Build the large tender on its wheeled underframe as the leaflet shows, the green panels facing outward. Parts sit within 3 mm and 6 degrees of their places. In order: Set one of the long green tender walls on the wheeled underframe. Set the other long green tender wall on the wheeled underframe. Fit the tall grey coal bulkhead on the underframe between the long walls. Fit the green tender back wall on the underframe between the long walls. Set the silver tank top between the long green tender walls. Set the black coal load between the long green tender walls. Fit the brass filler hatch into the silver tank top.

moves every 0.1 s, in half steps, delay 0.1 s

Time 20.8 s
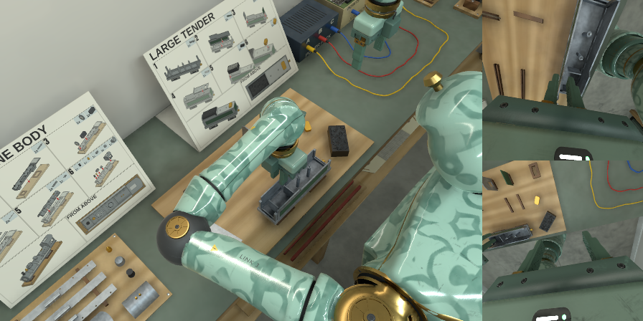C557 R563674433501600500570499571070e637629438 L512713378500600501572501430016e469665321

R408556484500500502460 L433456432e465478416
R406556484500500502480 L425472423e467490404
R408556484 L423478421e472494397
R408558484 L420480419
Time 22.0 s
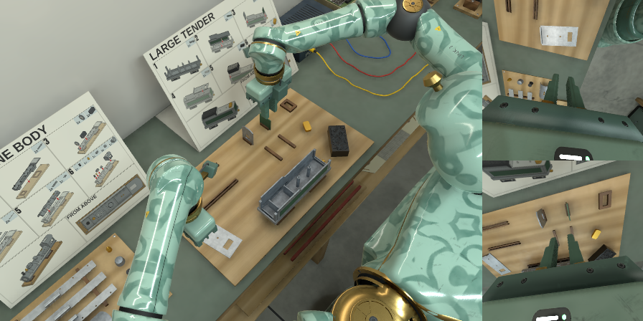C557 R506710423501600500570499572020e580644431 L466697333500600501572501430016e462658264

R440538491 L483496482
R461524494
R480510499
hold
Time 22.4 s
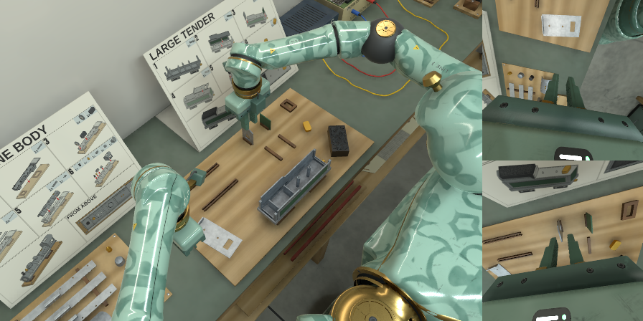C557 R495717421501600500570500572020e568652422 L463696330500600500572500430016e463657259

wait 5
R502498500
hold
hold
hold
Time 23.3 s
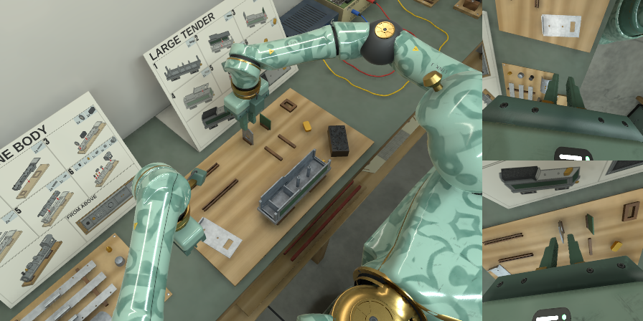C557 R495717421500600500570500572020e567652422 L463696330500600500572500430016e463657259

R500516498500498500500
R497530496
R498534498
R500526498
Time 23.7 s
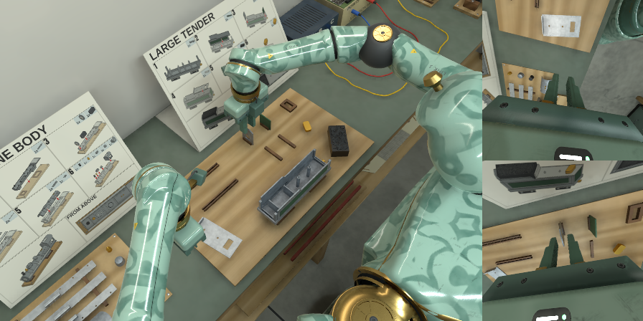C557 R494721421500600500569500572020e567654422 L463696330500600500572500430016e463657259

R502516498
R502508500
hold
R500500500
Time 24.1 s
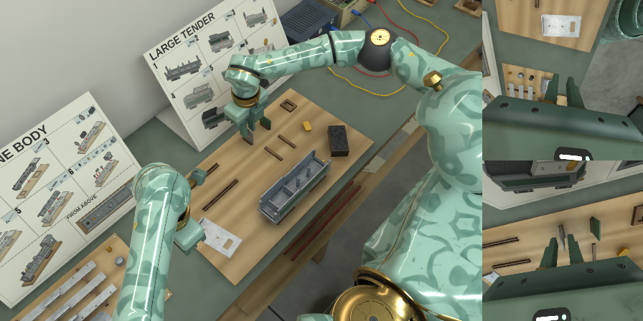C557 R494724421500600500569500572020e566656421 L463696330499600500572500430016e463657259

R500500498498500500480
hold
R502498500500500500500
hold
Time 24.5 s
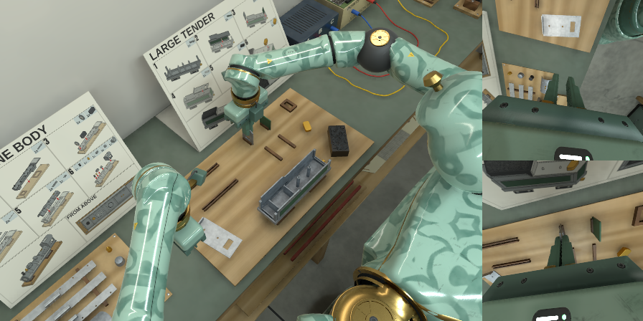C557 R494725421500600500569500572001e566657421 L463696330500600500572500430016e463657259

hold
hold
R500472500
R502442498
R504416485
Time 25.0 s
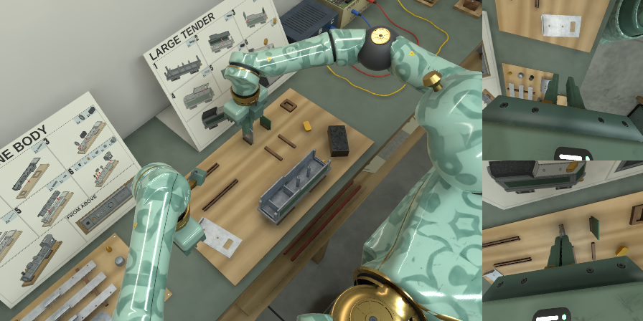C557 R494721421500600500569500572001e566655421 L463696330500600500572500430016e463657259

R509410464500500502500
R514432435503500506500
R520462410503500508500
R522480395501500508500
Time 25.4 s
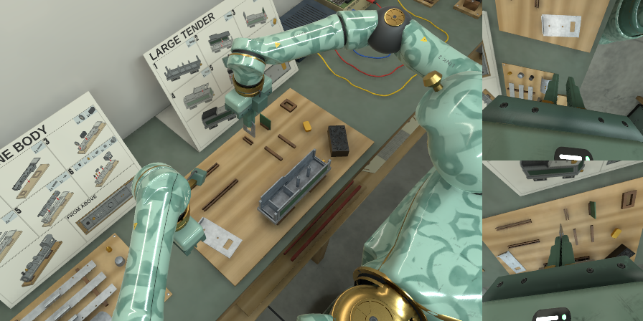C557 R496706411497600502569501572001e569645422 L463696330500600500572500430016e463657259

R523486391501500508500
R523488389503500508500
R523488391503502508500
R523488391501502508500
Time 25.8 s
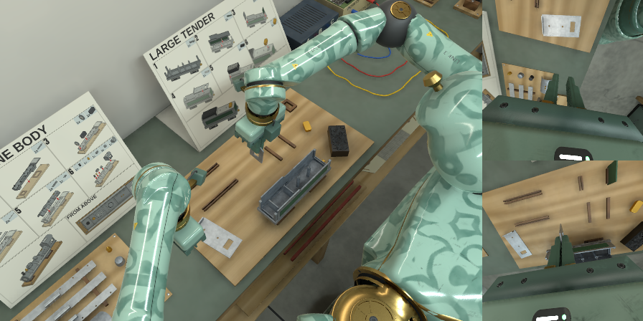C557 R501703389491600504569503572001e570640422 L463696330500600500572500430016e463657259

R523490391501500508500
R522494397501500508500e473500470
R520500410501500506500
R514514437501500504500
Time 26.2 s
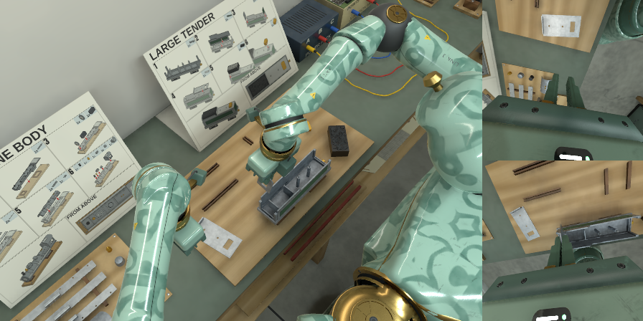C557 R506702367486599506569506572001e566638417 L463696330500600500572500430016e463657259

R507522465
R504518487
R502506498
hold
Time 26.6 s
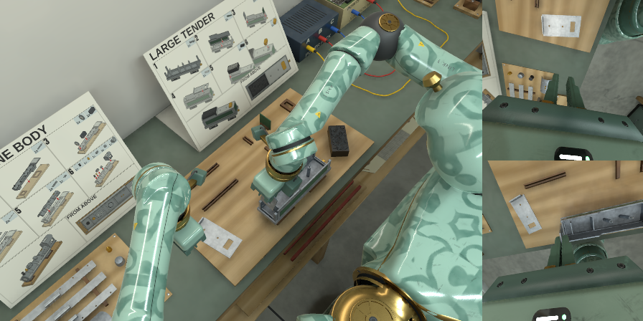C557 R507705360484599506569506572001e562640413 L463696330500600500572500430016e463658259

hold
R502508500
R502518500500500502500
R504518497
R504512497498500500500
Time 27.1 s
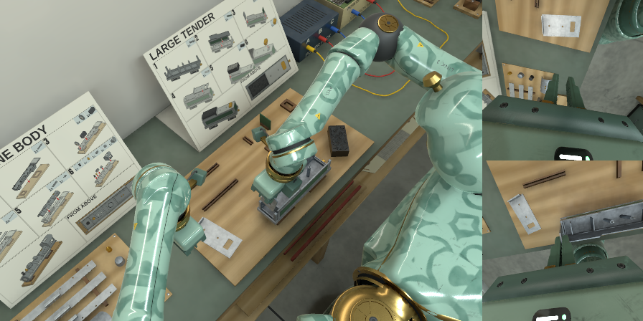C557 R508707360484599506569507572001e562641413 L463696330500600500572500430016e463658259

R500510498493500493500
R496514503488498486500
R495524505485498484500
R494530503486498486500
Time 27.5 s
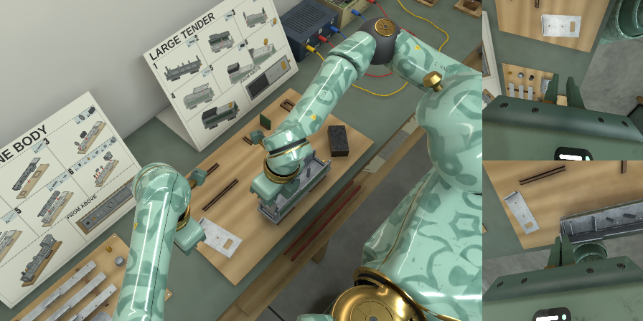C557 R507710360489599501569507572001e562645414 L463696330499600500572500430016e463658259

R496528501
R500520500
R502510500
R502504500
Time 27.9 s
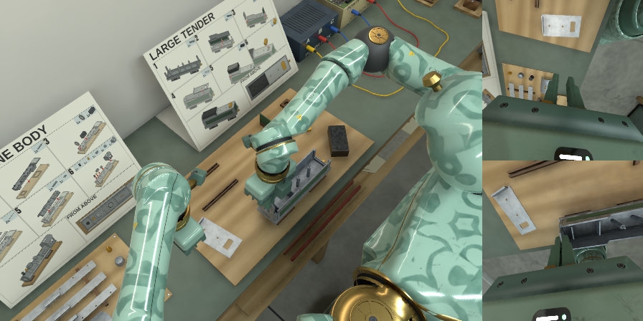C557 R506716361495600495569507572001e561650414 L463696330500600500572500430016e463658259

R502502502502500498500
R505502503504500497500
R502504502504500497500
R502506500505500495500
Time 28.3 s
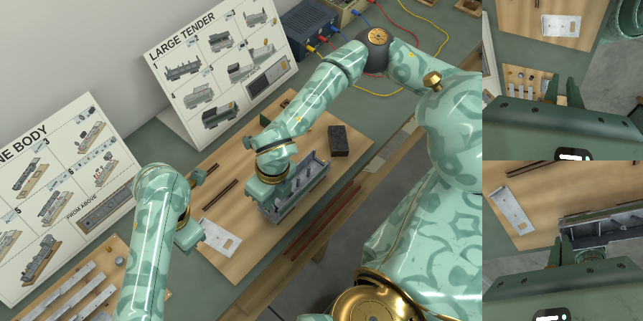C557 R507717361496600496569506572001e561650414 L463696330500600500572500430016e463658259

R500510498507500493500
R500510498
R500506498504500497500
hold
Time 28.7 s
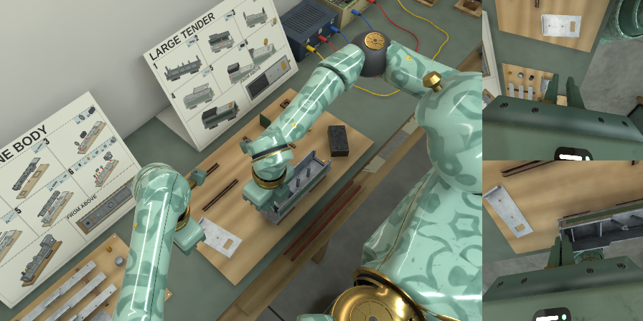C557 R506718361499600499569501572001e559650411 L463696330500600500572500430016e463658259

R500502500
hold
hold
R500498500
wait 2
R502500500
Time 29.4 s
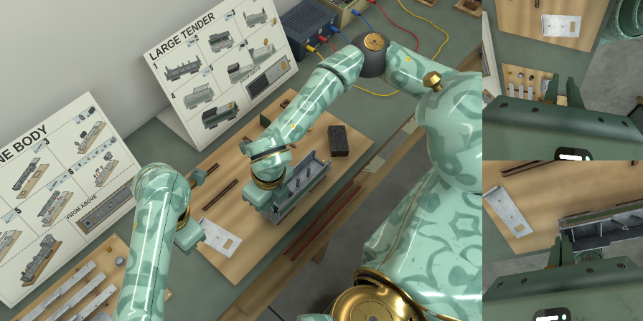C557 R506718361500600500569500572001e558650410 L463696330500600500572500430016e463658259

R502500500500500500515
hold
hold
R502500500
hold
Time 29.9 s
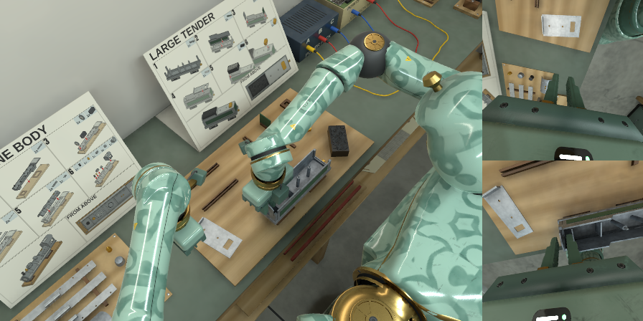C557 R506718361500600500569500572016e558650410 L463696330500600500572500430016e463658259

hold
R500470502
R500444510500500500504
R501446542
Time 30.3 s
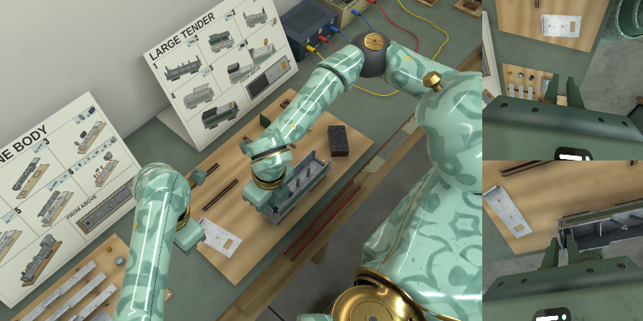C557 R506717361500600500569500572016e559648411 L463696330500600500572500430016e463658259

R502468579
R504494605
R503512611
R503522611
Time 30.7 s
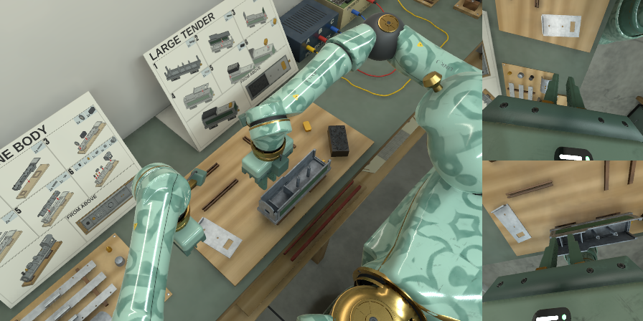C557 R506709375500600500569501572020e565643418 L463696330500600500572500430016e463658259

R501524611
R502524613
R503522611
R503522611
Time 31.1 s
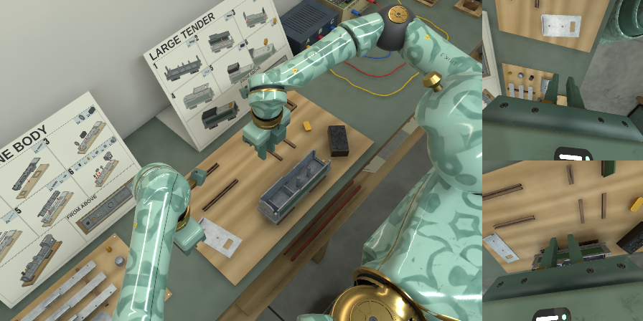C557 R506714398500600499569501572020e573646426 L463696330500600500572500430016e463658259

R503522609
R502522605502500500500
R501520597
R502516575
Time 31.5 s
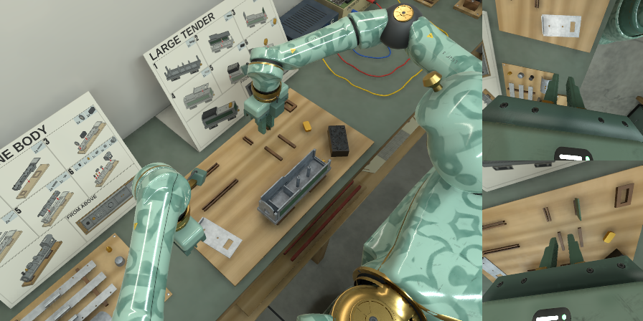C557 R506719421500600499569501572020e578649431 L463696330499600500572500430016e463658259

R502510550
R502504524
R501500508
hold
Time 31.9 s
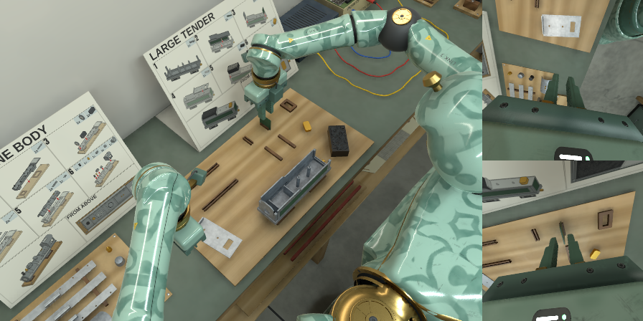C557 R507722433500600500569500572020e578652431 L463696330499600500572500430016e463658259

hold
hold
hold
hold
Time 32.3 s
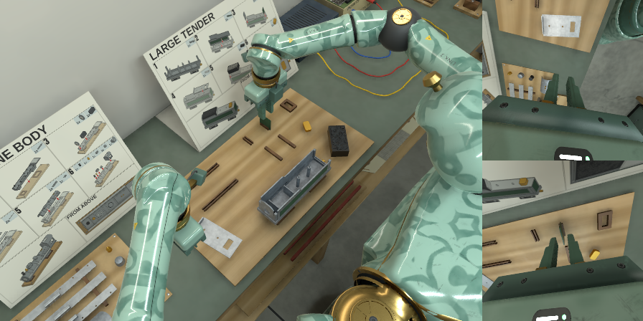C557 R507721433500600500569500572020e578652431 L463696330500600500572500430016e463658259

hold
R500514498
R498528498
R500532500
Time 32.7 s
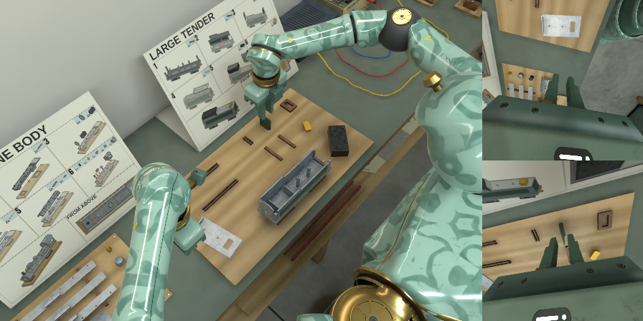C557 R506722433500600500569500572020e578652431 L463696330499600500572500430016e463658259

R500522500500500500500
R502514500
R500508498
hold
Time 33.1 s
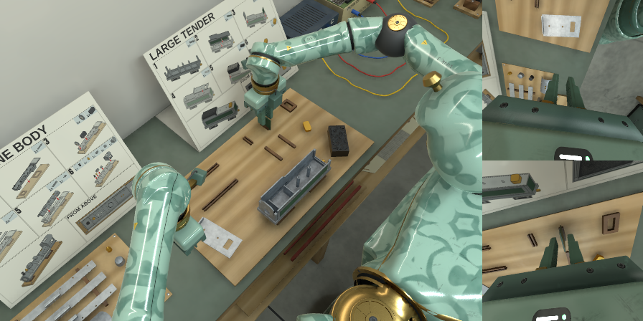C557 R506728433500600500569500572020e577656431 L463696330500600500572500430016e463658259

R500500500
R502498500500500500480
hold
hold
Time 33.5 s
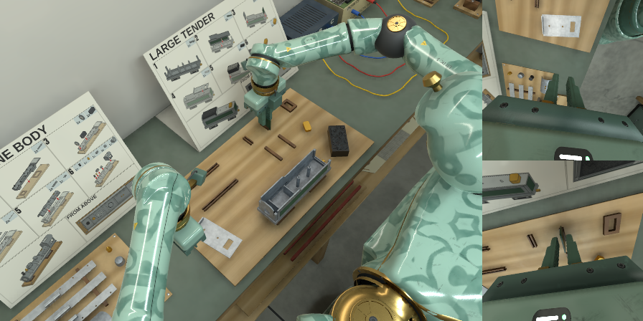C557 R506728433500600500569500572002e577656431 L463696330500600500572500430016e463658259

hold
hold
hold
R500470500
R502440498
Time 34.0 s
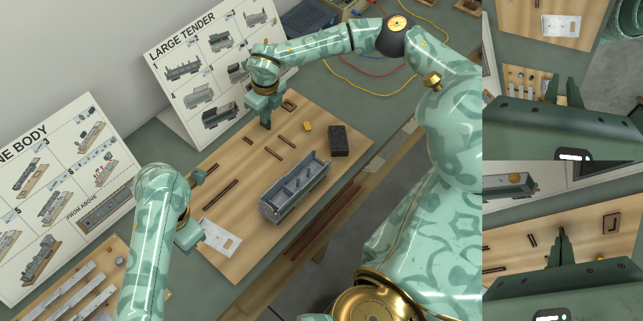C557 R506728433500600500569500572001e577656431 L463696330500600500572500430016e463658259

R507412491
R519406479502500502500
R542430457505500503500
R562464433509500503500e557466525
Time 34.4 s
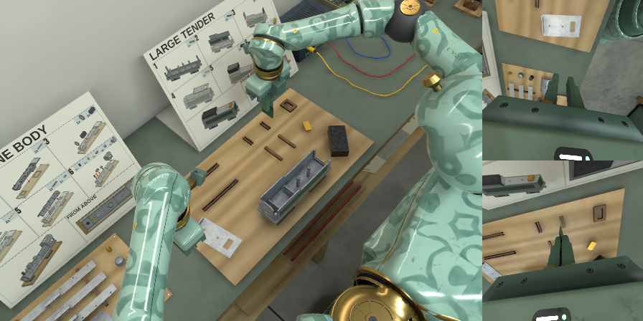C557 R509711430499600501569500572001e580646432 L463696330500600500572500430016e463658259

R575488421509500503500e550484524 L502498500
R576496417509500503500e546486519
R578500415509500503500
R578500415509500503500
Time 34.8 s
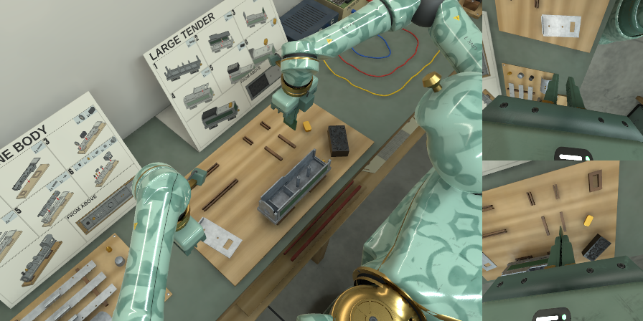C557 R524708415496600508569497572001e592641437 L463696330500600500572500430016e463658259

R574500419509500503500
R566502429509500503500
R550506446
R535508462502500500500
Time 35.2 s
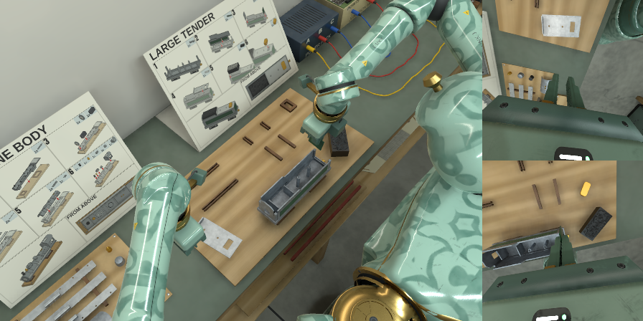C557 R538709399494599515569493572001e596637438 L463696330500600500572500430016e463658259

R517504481
R507502493
hold
hold
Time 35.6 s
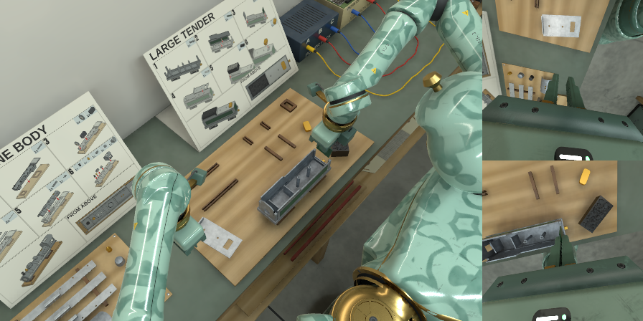C557 R541710396494599516569493572001e595637437 L463696330500600500572500430016e463658259

hold
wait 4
R500506500
R500514502
R502514502502498500500
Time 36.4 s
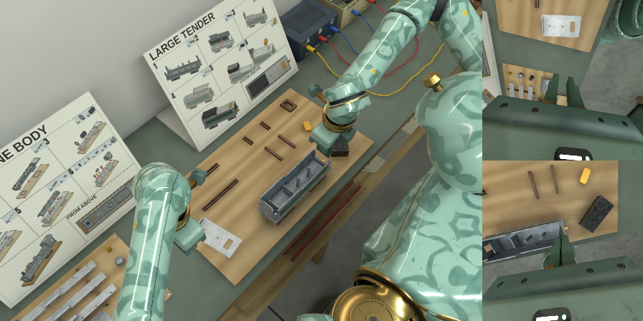C557 R541711396494599515569493572001e595638437 L463696330499600500572500430016e463658259

R504510499500498498500
R502510500493500493500
R500516502488502488500
R501526504485502484500
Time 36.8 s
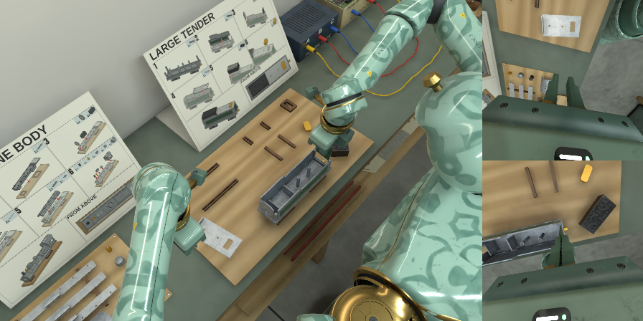C557 R541713396497599513569493572001e594639438 L463696330500600500572500430016e463658259

R500530502486502486500
R502528502491500491500
R502520502
R502512500
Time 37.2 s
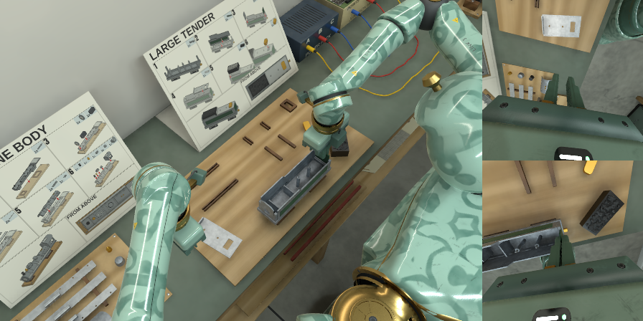C557 R541719397505600505569493572001e593644438 L463696330500600500572500430016e463658259

R500506498
R497502496
R497500494496500503500
R499504496495500505500
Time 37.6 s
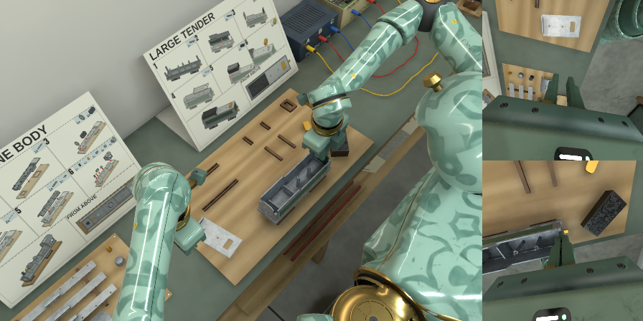C557 R541720397505600505569493572001e593645438 L463696330499600500572500430016e463658259

R500508498495500505500
R502510500495500505500
R502508500495500505500
R502506500495500505500
